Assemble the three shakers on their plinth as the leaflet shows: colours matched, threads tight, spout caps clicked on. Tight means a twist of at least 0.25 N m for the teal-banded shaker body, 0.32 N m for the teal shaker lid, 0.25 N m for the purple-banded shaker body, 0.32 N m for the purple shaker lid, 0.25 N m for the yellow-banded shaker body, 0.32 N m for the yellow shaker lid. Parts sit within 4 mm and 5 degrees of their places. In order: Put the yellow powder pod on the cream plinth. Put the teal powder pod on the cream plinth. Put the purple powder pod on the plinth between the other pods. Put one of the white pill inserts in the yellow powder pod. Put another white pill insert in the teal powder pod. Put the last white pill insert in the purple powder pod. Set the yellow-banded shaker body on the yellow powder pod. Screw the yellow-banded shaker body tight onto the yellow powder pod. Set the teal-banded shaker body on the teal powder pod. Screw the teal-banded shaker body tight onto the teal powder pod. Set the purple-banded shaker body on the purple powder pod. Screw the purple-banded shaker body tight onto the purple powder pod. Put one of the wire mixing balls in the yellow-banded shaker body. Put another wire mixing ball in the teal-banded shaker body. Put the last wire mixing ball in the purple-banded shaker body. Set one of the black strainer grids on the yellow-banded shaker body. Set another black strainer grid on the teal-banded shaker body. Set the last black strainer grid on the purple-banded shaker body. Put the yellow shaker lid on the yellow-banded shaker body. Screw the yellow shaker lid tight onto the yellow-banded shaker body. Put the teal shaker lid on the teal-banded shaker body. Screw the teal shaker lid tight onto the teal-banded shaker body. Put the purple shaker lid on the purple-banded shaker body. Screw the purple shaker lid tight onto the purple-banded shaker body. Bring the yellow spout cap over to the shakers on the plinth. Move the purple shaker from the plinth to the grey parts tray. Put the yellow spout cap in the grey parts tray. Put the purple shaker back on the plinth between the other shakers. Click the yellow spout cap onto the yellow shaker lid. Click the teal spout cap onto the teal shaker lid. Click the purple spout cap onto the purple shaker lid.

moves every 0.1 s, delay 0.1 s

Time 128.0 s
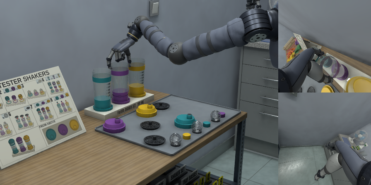C518 R641572801500600500478500598096t515488623i521606624m504606625r487607622l472604602e721554766 L476632753499600500593501538079t515499625i524405626m506405625r490460563l479461557e540604695

L500502500500518500500r500500497
L500504499500533499500r500500497l501499498
L500504499500544499500t502464497r500500497l500500498e487506455
L500504500500549499500t502466497i498518501m500516499l500500498
L500504500500550499500t502468498i499517501m500515499r500499497l500500498
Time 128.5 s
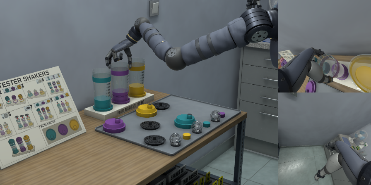C518 R641572800500600500478500598096t515488623i521606624m504606625r487607622l472604602e721554766 L476632752499600499597501477079t515499625i524405625m506405625r490460559l479460554e535607677

L500504500500550499500t501469498l500499498
L500504501500550499500t501470498i499516501m501514499
L500504500500549499500t501471498r499499499l500499499
L500504500500547499500l500499499
L499504500500546499500t501472499i499515501m500513500r500498499
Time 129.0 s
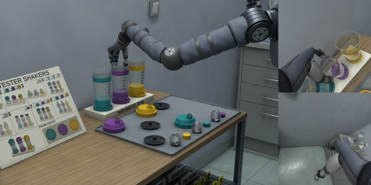C518 R641572800500600500478500598096t515488623i521606624m504606625r487607622l472604602e721554766 L476632752499600500541500409079t516499625i524405625m506405625r490459557l478459551e531602669

L499504500499544499500t500474499
L500504500499542499500t500477500i499513501m500511500
L501502501499530499500t500490501i500506501m500505500
L502500501t500501500i500499500m501500500r499501500
L501499500499503500500t500501500i500498500m500498500
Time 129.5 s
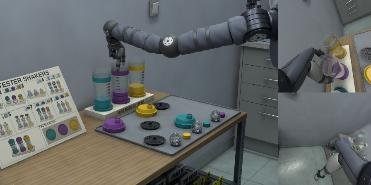C518 R641572801500600500478500598096t515488623i521606624m504606625r487607622l472604602e721554766 L476632753499600500484500401081t516501624i524404625m506405625r490457556l478458551e531593683

Lt500502500i500497500m500497500
Lt500503500i500496500m500496500
L501498500t500509499i500493499m500491500r500501503l500501501
L500497500500488500500t500509499i500493499r500501504l501502505
L500496500500471500500r500501508l500501504
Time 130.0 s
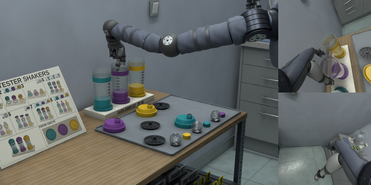C518 R641572801500600500478500598096t515488623i521606624m504606625r487607622l472604602e721554766 L476632753499600499490499401096t516510624i524396624m506396625r490459558l478460553e531595680

L501497499501460500500l500501503e501523464
L501497499501455500500l500500502
L501499500501453500500t499500500r500500502e504515484
L500499501501451500500t499500500r500500502l501500502
L501501502500450500500
